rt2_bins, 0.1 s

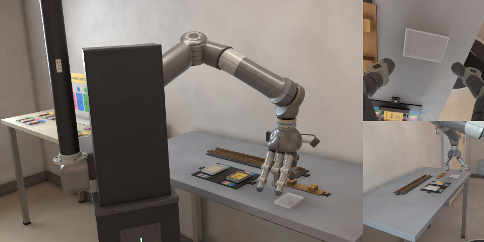R -69 -491 72, 0 2 -100, -61 80 2, 93, tips 0 -59 176, 30 124 158, 0 57 178, -30 121 161. Base. Camera -1118 135 580, 93 -26 -24, -28 -96 -5

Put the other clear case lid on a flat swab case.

0 125 127 125 128 128 121 98 128 128 128 128 128 128 128 128 128 128 128 128 128 128 128
